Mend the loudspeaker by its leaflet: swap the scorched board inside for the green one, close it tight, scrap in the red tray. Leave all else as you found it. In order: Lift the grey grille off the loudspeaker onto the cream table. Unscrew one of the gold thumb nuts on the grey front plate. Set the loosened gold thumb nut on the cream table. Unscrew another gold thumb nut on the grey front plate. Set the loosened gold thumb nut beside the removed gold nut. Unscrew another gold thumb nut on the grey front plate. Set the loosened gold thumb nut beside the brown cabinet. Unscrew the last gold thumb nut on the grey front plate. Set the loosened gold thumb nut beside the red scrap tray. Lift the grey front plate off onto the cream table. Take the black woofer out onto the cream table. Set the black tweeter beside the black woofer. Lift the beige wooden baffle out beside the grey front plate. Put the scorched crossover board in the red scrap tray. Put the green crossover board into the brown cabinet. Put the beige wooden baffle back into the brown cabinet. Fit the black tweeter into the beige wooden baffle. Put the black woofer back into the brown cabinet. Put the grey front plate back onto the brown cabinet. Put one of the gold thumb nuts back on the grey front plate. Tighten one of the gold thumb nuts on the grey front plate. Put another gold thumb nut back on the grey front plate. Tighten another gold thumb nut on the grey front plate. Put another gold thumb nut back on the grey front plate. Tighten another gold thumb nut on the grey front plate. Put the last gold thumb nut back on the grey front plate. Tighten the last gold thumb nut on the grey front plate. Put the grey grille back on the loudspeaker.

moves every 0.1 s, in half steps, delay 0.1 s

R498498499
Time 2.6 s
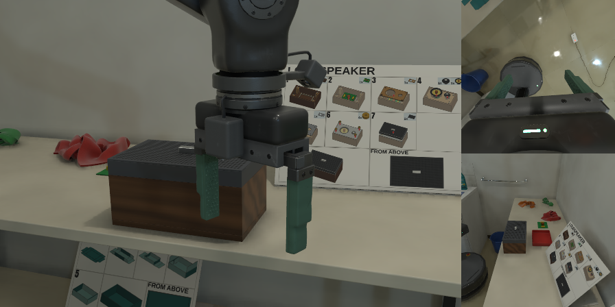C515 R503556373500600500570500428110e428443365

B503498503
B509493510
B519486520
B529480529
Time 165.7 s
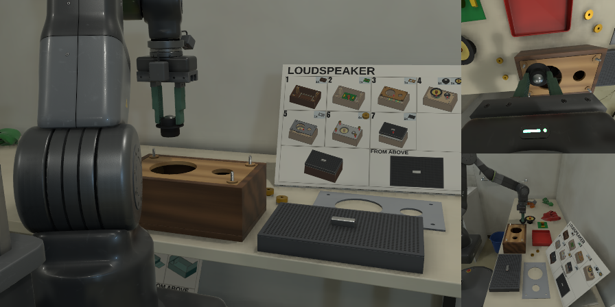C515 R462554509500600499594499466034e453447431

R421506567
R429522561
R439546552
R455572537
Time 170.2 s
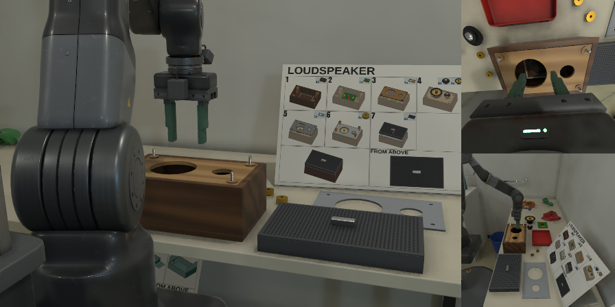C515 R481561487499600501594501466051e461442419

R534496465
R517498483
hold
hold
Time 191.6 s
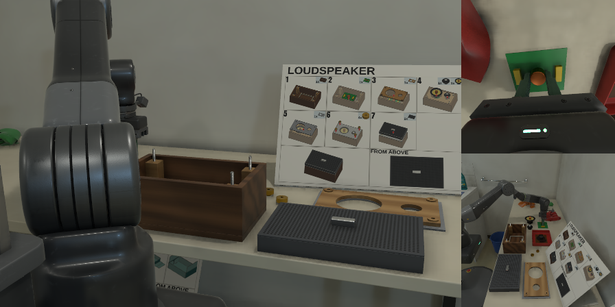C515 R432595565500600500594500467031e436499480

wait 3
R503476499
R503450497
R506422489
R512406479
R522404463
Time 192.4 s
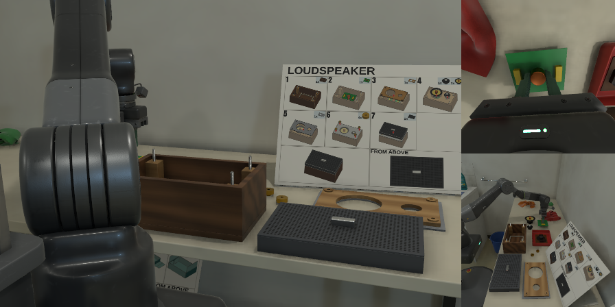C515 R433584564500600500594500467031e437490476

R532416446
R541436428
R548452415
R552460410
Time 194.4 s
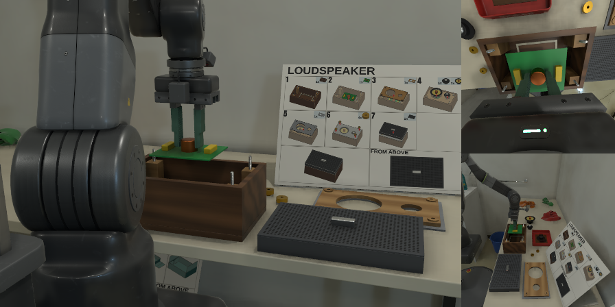C515 R479562485500600500594500466031e460442418

hold
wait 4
R498520499
R498542499
R498562499
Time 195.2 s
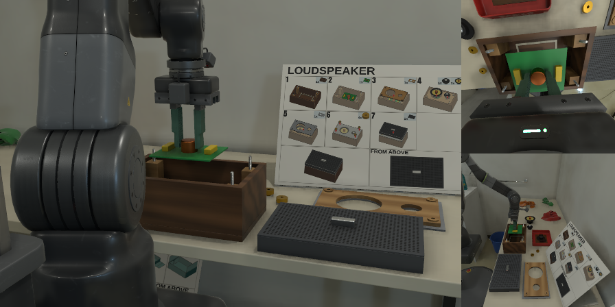C515 R479566485500600500594500466031e460443421

R501570498
R501576498
R501572498
R499558497
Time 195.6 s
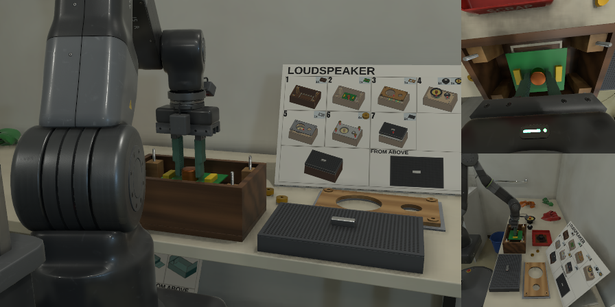C515 R479580485500600500594500466031e460449434

R499540497
R501518498
R501504498
hold
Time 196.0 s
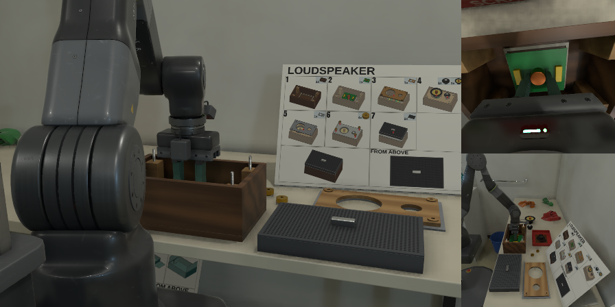C515 R479588485500600500594500466031e461451439

hold
R501506498
R501516498
R501520498
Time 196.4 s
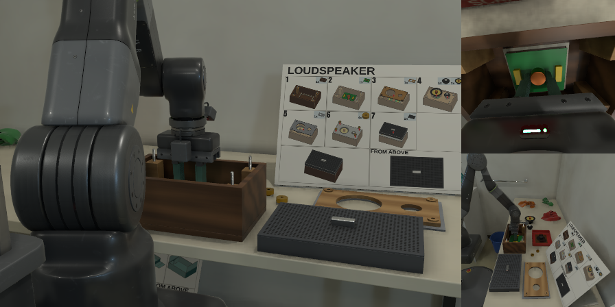C515 R479590485500600500594500466031e461452440

R499518497
R499510497
hold
hold
R501502498500500500515
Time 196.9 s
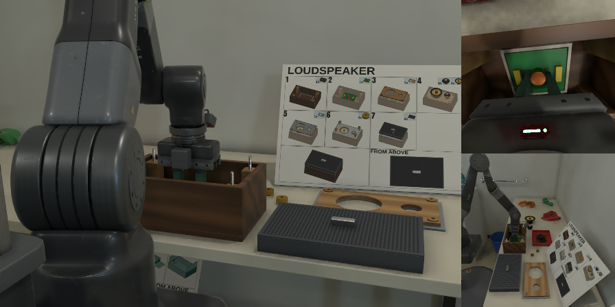C515 R479592485500600500594500466031e461453442

R501502498500500500513
hold
hold
hold
hold
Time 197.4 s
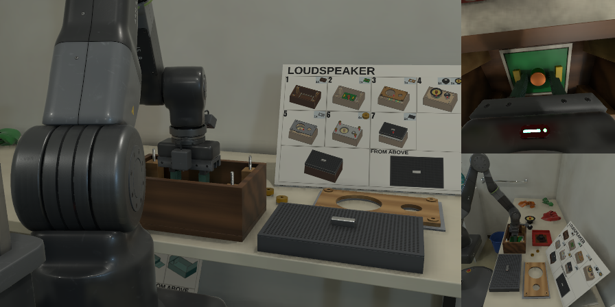C515 R479592485500600500594500466044e461453443

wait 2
R501476498
R501448498
R499422497
R499406497500500500507
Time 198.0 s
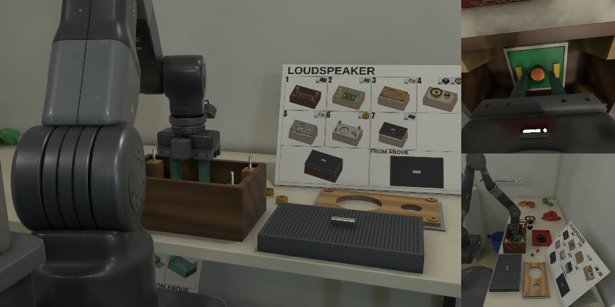C515 R479583485500600500594500466044e460449434

R500396500
R506398500
R534422500
R566450500
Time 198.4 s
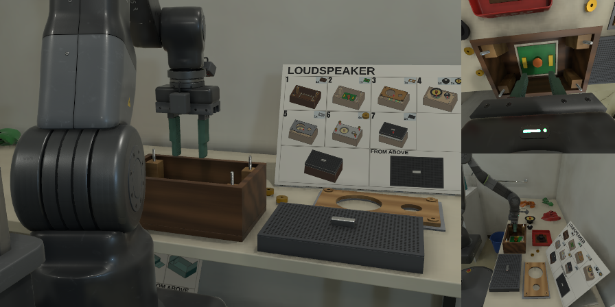C515 R482563485500600500594500466051e461442419

R590478505
R602496505
R607504505500500500500
R607504503
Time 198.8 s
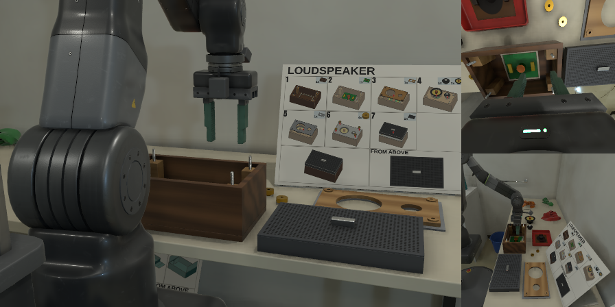C515 R503560486499600500594501466051e469444422

R607502503
R605504504
R603514503
R603522503
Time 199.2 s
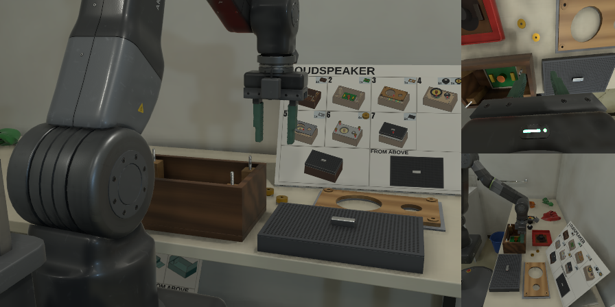C515 R525562487499600500594501466051e479448428

R601530503
R599536504
R597540503
R597540503
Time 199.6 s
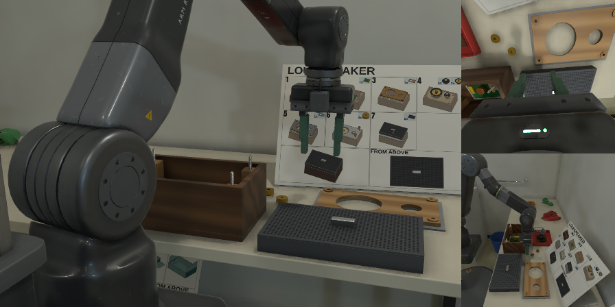C515 R550570488499600500594501466051e493456436

R595540502
R595540502
R592538504
R586534503
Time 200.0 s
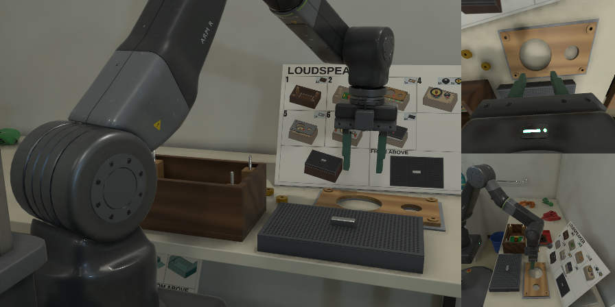C515 R570579489499600500594501466051e507467442

R565526502
R544518501
R522508499
hold
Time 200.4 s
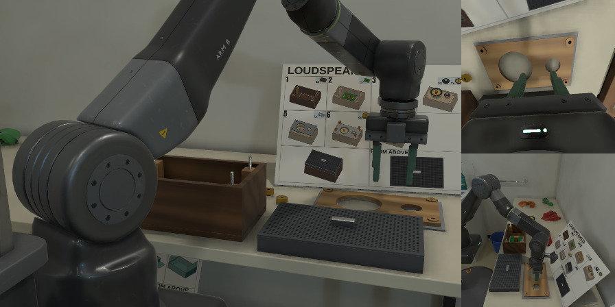C515 R579583489499600500594501466051e514474444

hold
hold
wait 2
R496496501
hold
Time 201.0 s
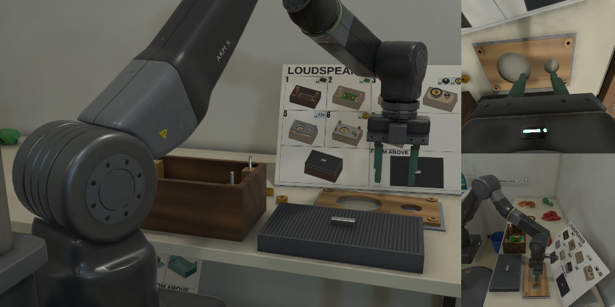C515 R579583489500600500594500466051e514474444

hold
hold
R496518499
R496538499
R498552499
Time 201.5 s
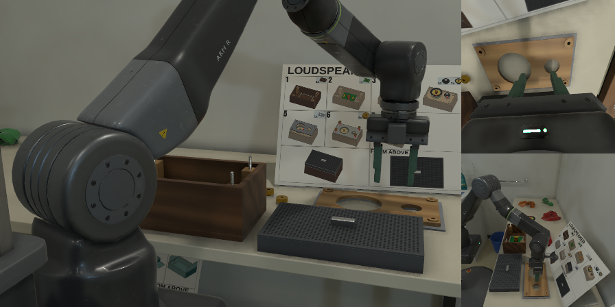C515 R578585489500600500594500466051e515476446

R498552499
R496540499
R496526499
R498510499
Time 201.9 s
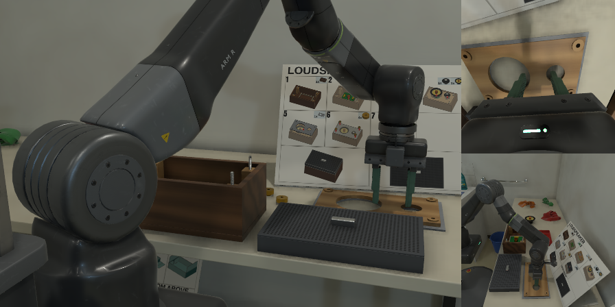C515 R578595489500600500594500466051e517480448

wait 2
R498498499500500500460
R498498499500500500460
R498498499500500500460
hold
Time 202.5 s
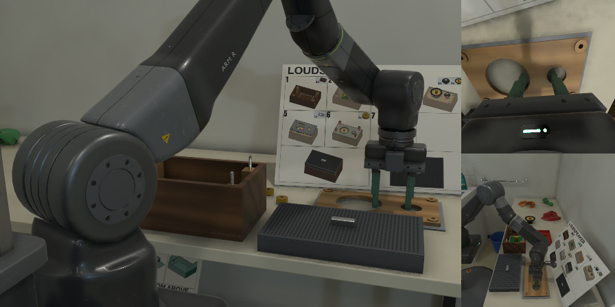C515 R578596489500600500594500466038e518481448

R498498499500500500462
hold
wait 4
R496478499
R492456499
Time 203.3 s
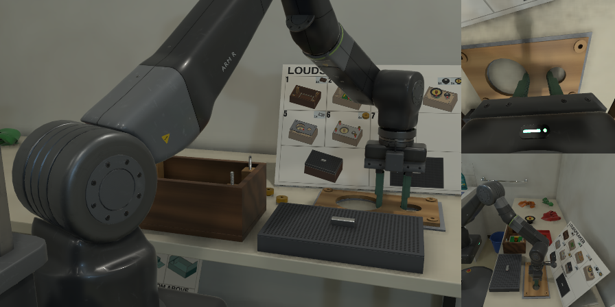C515 R578595489499600500594500466036e517480448

R475432499
R458420498
R445416499
R439416499500500500500
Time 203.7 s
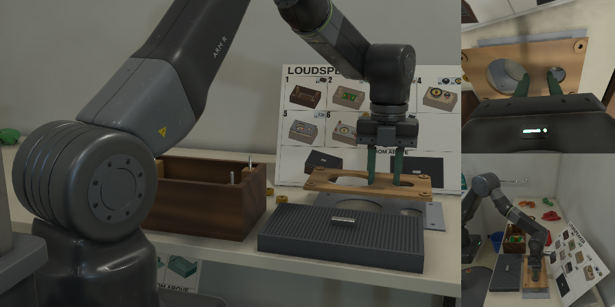C515 R569577489500600500594500466036e509469443

R434418500
R430422498
R420442499
R409464499
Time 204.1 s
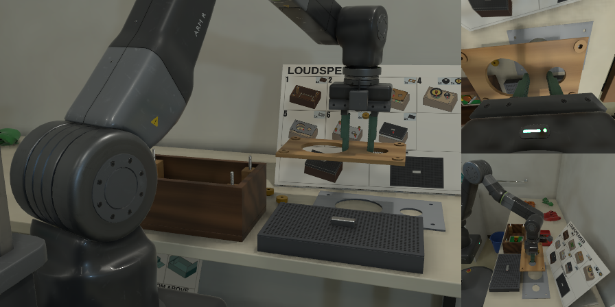C515 R553564489500600500594500466036e496458436

R401482498
R396492499
R396498499
R396500499
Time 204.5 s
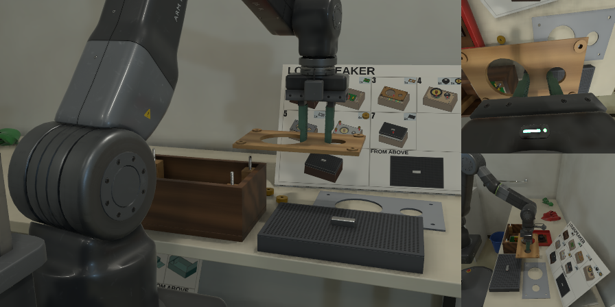C515 R534562490500600500594500466036e484451432

R397498497
R398496499
R398498499
R399500497
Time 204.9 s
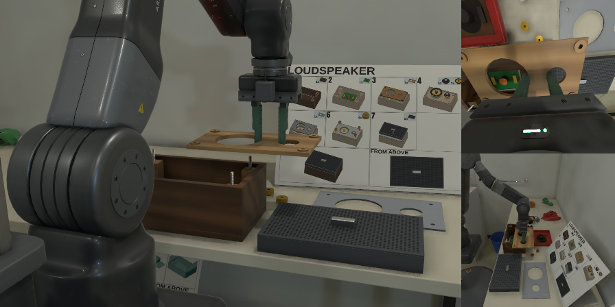C515 R512562490500600500594500466036e473447428

R401500496
R410500497
R430500498
R451498499
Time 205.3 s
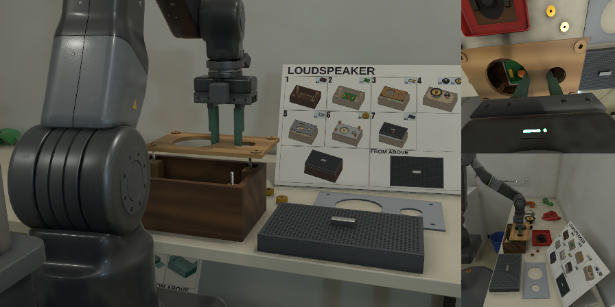C515 R492563489500600500594500466036e465444424

R475498499
hold
hold
hold
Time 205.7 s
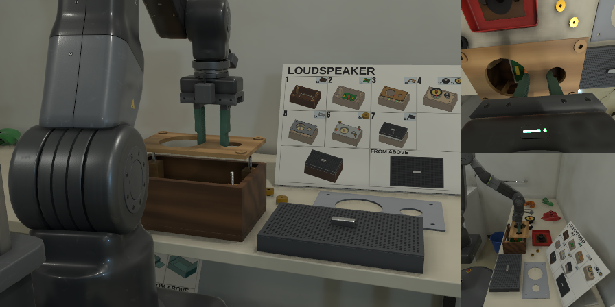C515 R490563490500600500594500466036e464444424

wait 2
R501500496
hold
R501498498
hold
R501498498
R499498496
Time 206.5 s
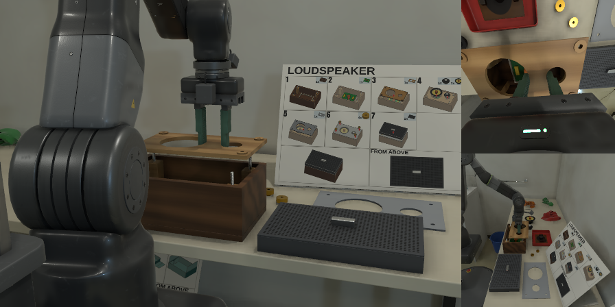C515 R491563489500600500594500466036e464444424

R490500486
R483502477
R482504474
R485504477
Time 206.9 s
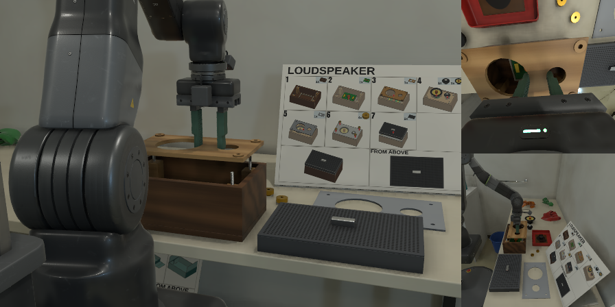C515 R488564485500600500594500466036e463443422

R487504483
R492504487
R495504492
R498506495
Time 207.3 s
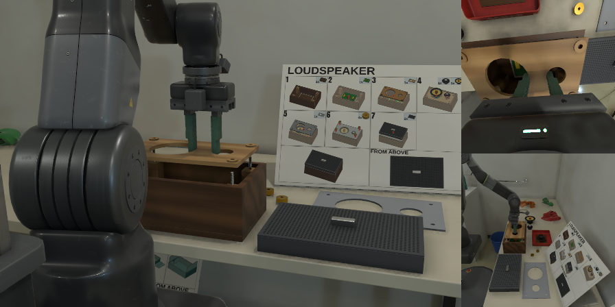C515 R486565483500600500594500466036e462443420

R499516497
R499526497
R499528497
R499526497
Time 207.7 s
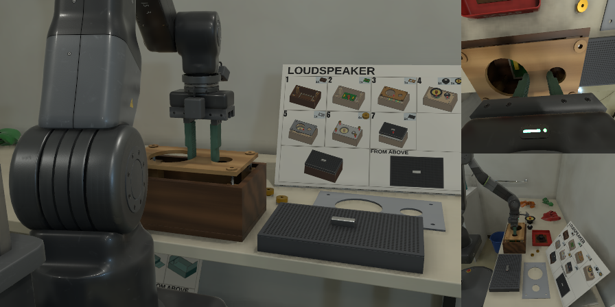C515 R486570483500600500594500466036e463444424

R501524498
R501520498
R501512498
hold
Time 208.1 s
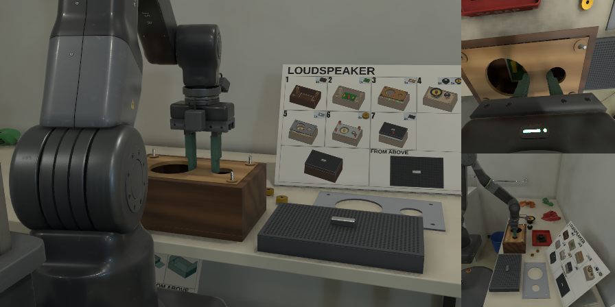C515 R486574483500600500594500466036e463445427

hold
R498502499500500500514
R498502499500500500512
hold
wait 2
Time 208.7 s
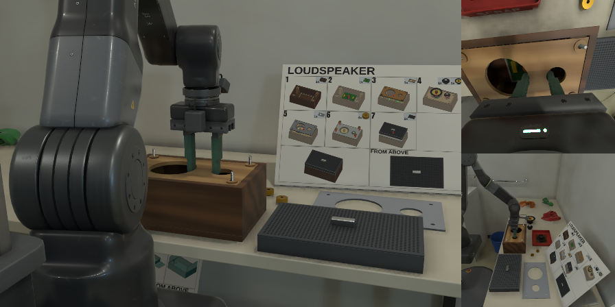C515 R486575483500600500594500466048e463445427

R501498498
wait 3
R501478498
R500454500500500500506
R497428501
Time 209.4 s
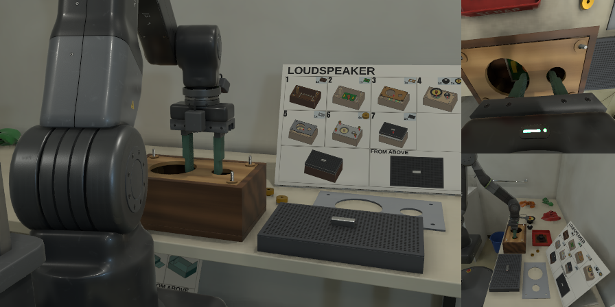C515 R486572483500600500594500466048e463444424

R489418507
R466440528
R444474554
R430496570
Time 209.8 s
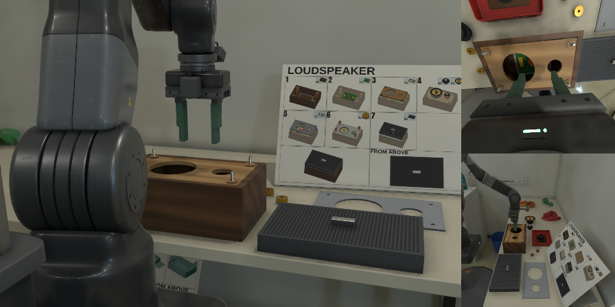C515 R479558489500600500594500466054e460442419

R427502572
R426502569
R427502567502500501500
R428502570
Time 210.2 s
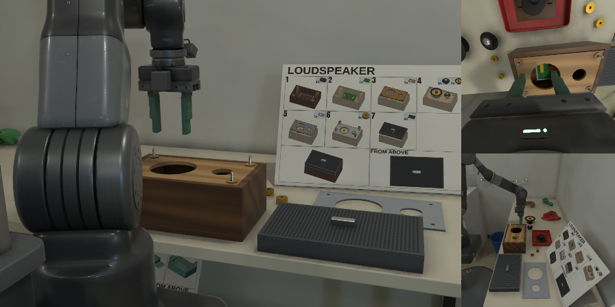C515 R464558505500600500594500466054e454446429

R428502570
R429506568
R432512565
R442538555
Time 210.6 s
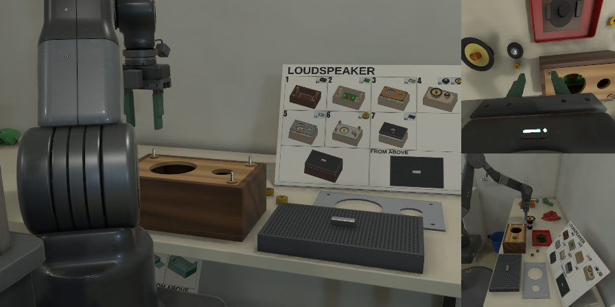C515 R450559518500600500594500466054e447453441

R455564543
R468578531
R477578523
R484562514
